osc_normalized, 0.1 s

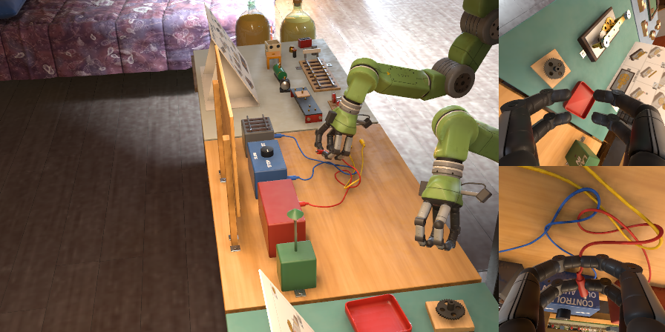R 505 -86 70, 39 3 -92, -24 97 -7, 0, tips 19 -6 129, 18 4 129, -18 10 129, -18 -12 129. L 409 462 155, 29 54 -79, 58 56 60, 28, tips 18 22 130, 18 -22 130, -18 -22 130, -18 22 131. Base. Camera 853 1419 970, -7 -85 -51, -99 12 -5

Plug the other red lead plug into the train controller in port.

[0.053, -0.087, -0.037, 0.023, 0.112, -0.114, 1.00, 0.000, 0.000, 0.000, 0.000, 0.000, 0.000, 0.000, 0.000, 0.000, 0.000, 0.000, 0.000, 0.000, 0.000, 0.000, 0.000, 0.000, 0.000, 0.56, 0.000, 0.000, 0.000, 0.000, 0.000, 0.000, 0.000, 0.000, 0.000, 0.000, 0.000, 0.000, 0.000, 0.000, 0.000]
